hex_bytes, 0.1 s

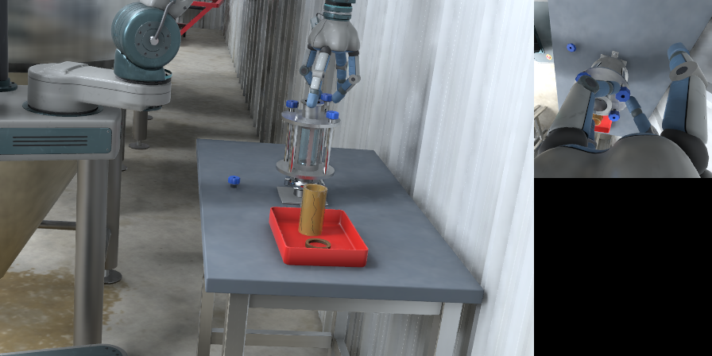R 165 352 1689, 0 100 0, 92 0 -39, 20, tips 0 -20 157, 98 0 156, 0 19 157, -99 0 156. Camera 577, 3 31 95, 100 -10 0

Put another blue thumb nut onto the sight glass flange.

7FB804813800800800F88800800800800800800800800800800800800
